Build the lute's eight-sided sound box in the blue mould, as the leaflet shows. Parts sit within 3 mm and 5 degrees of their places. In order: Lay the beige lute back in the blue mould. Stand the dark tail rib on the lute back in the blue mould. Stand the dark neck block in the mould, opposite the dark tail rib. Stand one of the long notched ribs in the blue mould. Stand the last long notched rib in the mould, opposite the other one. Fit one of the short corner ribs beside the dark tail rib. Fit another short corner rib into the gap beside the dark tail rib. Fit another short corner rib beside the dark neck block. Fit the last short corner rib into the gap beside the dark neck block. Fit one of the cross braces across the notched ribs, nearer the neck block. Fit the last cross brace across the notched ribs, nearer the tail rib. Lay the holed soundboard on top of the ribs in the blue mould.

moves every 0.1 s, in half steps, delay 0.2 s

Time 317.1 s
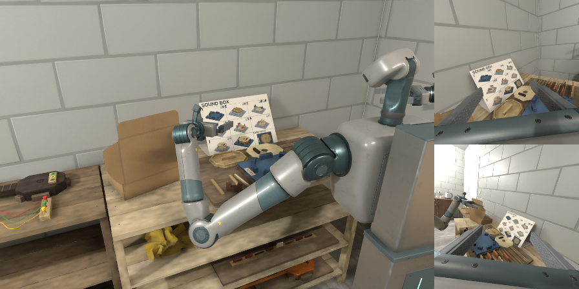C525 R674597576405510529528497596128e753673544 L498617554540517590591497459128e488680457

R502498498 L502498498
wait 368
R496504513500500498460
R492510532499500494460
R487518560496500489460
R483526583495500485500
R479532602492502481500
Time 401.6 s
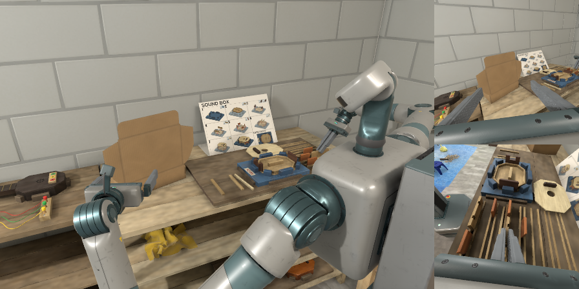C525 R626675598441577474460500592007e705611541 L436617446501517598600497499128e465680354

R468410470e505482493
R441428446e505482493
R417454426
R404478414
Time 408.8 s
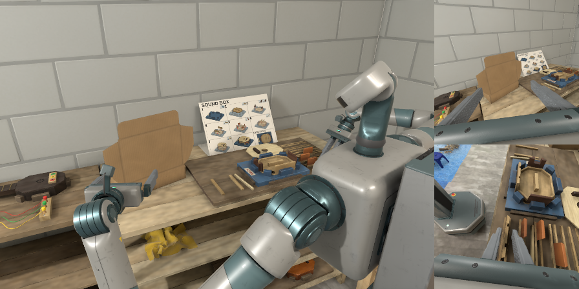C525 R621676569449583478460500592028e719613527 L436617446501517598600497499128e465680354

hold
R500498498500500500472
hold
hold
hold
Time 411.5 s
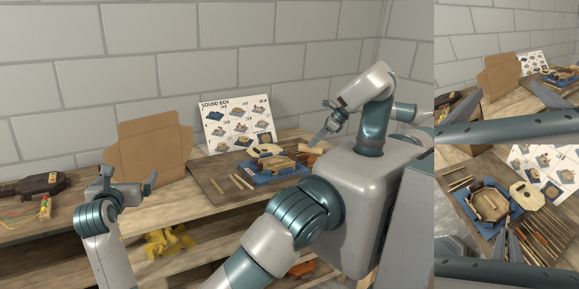C525 R604656574450583524543500590007e718612528 L436617446501517598600497499128e465680354

R469498508500548500500
R469496508500548502500
R471496508500546502500
R471498506500546500500e427466557
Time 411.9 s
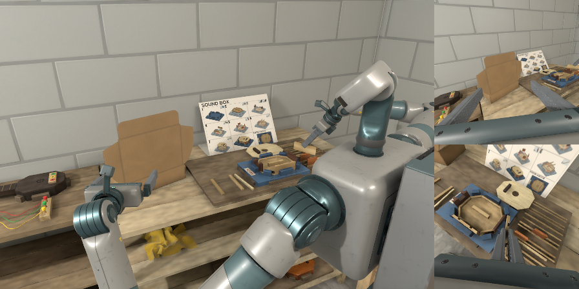C525 R599656576459583537567500574007e711608536 L436617446501517598600497499128e465680354

R471498506500546500500e421458556
R469498506500546500500e415462557
R471498508500548500500e407464555
R471498508500548500500
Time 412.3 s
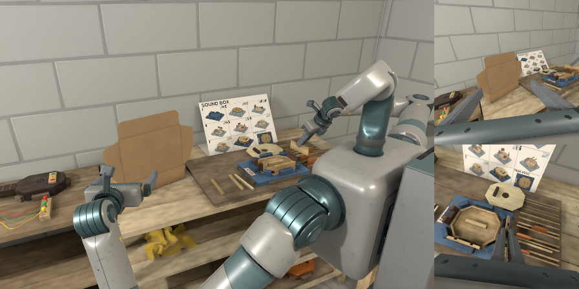C525 R593656577471583547585500553007e700602545 L436617446501517598600497499128e465680354

R471498508502548500500
R471498508502546500500
R471498508500546500500
R471498506500546500500
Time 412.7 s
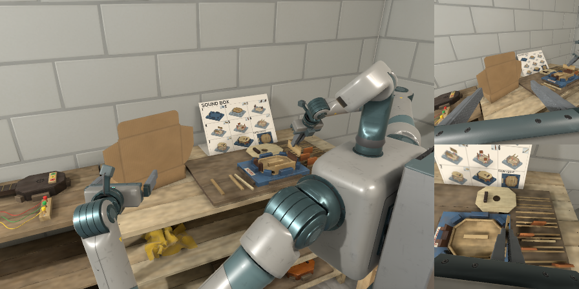C525 R588656579486583554597500526007e684597554 L435617446501517598600497499128e465680354

R471498506500546500500
R471498506502546500500e401480525
R471498506500546500500e406482520
R472498505500546500500e409484515
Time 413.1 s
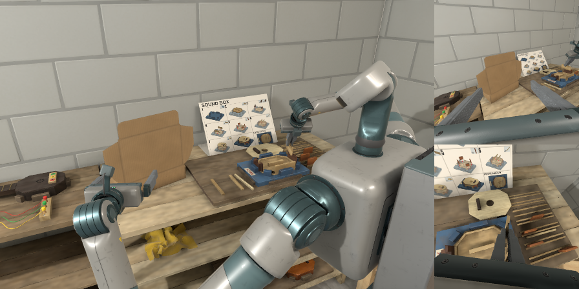C525 R582656580501583556600500498007e666593560 L435617446501517598600497499128e465680354

R472500505500546500500e408478509
R473498507502546500500e409468503
R471498508502546502500e408460497
R471496506500546502500e415460494
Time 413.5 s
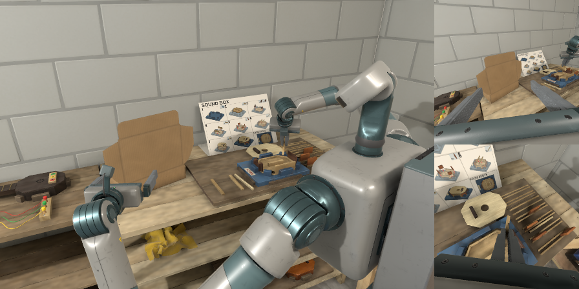C525 R577656581517583553595499470007e650590563 L435617446501517598600497499128e465680354

R471498506500546502500e415460490
R471498508500546500500e416464488
R471498508500546500500e420478489
R471498508500546500500e423492490
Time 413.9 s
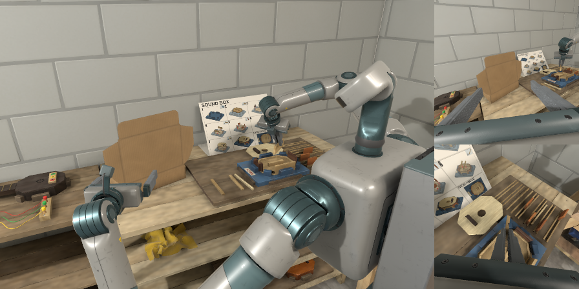C525 R571656583532583546583500444007e634583562 L435617446501517598600497499128e465680354

R472498505500546502500e427502492
R472498505502544502500e426492486
R472500505502542502500e430494485
R472502505502540500500e432500485
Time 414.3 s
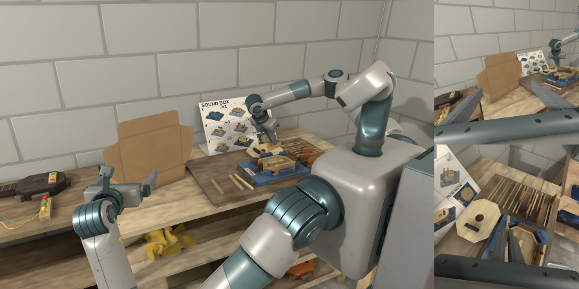C525 R566656584544583535563500422007e621580560 L435617446501517598600497499128e465680354

R480512504500534500500
R488528502500524500500
R496532503500512502500
hold
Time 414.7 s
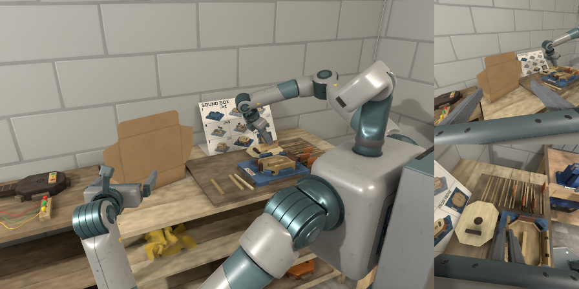C525 R561657585551583524543500410007e609579558 L435617446501517598600497499128e465680354

R502508502500502502500
R502500500
hold
hold
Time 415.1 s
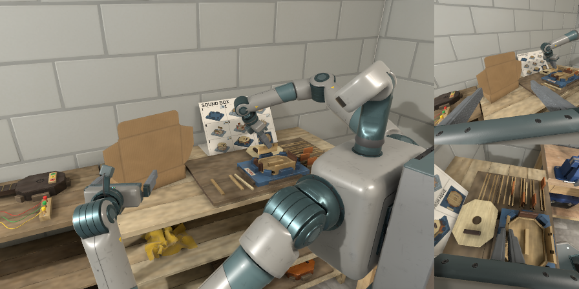C525 R560661585551583523540500408007e607582558 L435617446501517598600497499128e465680354

hold
hold
R506498501
hold
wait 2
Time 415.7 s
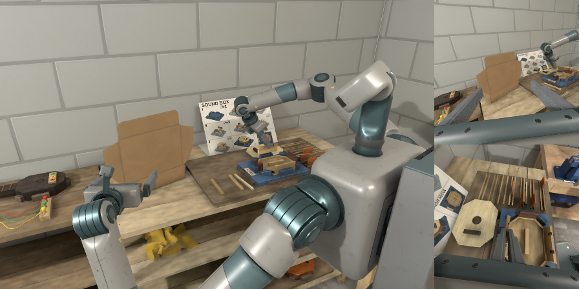C525 R560661585551583522540500408007e607582558 L435617446501517598600497499128e465680354

hold
R500510500
R500520498498500500500
R500528498
R502530500
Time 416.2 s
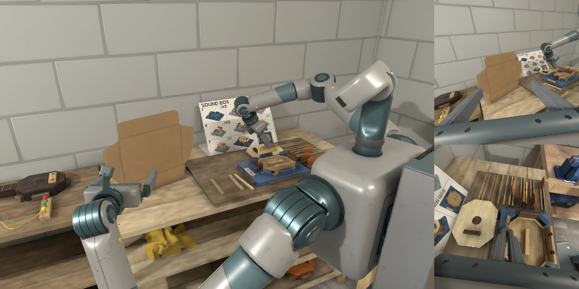C525 R560662586551583522540500408007e608583558 L435617446501517598600497499128e465680354

R504530499
R504530499
R504520499
hold
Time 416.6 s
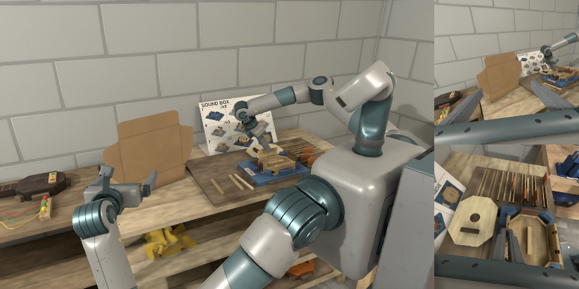C525 R560667585551583522540500408007e607586559 L435617446501517598600497499128e465680354

hold
hold
hold
R502500500500500500521
hold
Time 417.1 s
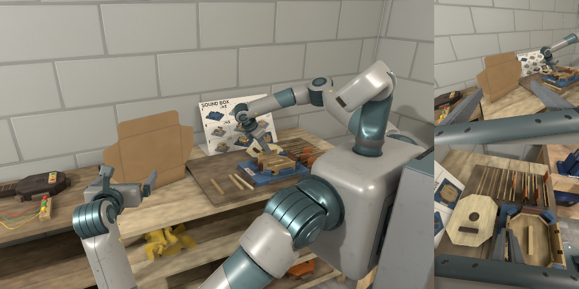C525 R560669585551583522540500408007e606587559 L435617446501517598600497499128e465680354

hold
hold
R504494499
R504482499
R506466501
